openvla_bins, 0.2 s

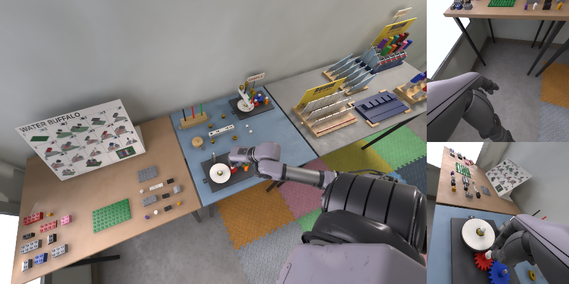R 98 108 832, -5 48 88, -92 -36 14, 0, tips 15 41 124, 21 52 125, 5 49 125, -12 41 59, -27 38 54. L -107 701 524, 54 40 74, 78 9 -61, 96, tips 15 12 123, 26 -105 124, 5 -106 125, -16 -106 122, -40 -102 103. Base. Head -53 60. Camera 856, 0 -50 -87

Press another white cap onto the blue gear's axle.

128 128 128 128 128 128 1 128 128 128 128 129 128 128 128 128 128 128 129 128 128 128 128 128 128 128 128 128 255 128 128 128 128 128 128 128 128 128 128 128 128 128 128 128 128 128 128 128 128
